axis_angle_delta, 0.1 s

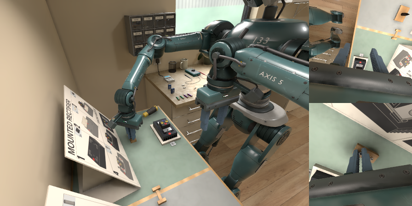R 568 -103 28, -1 0 -100, 70 -71 -1, 8. L 361 152 223, 1 0 -100, 100 1 1, 51. Base. Camera 647 416 528, -31 -79 -54, -92 39 -5

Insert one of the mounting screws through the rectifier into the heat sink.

right position: 0.0 0.0 0.2; gripper: 0.6
left position: 0.0 0.0 0.0
base: 0.0 0.0 0.0
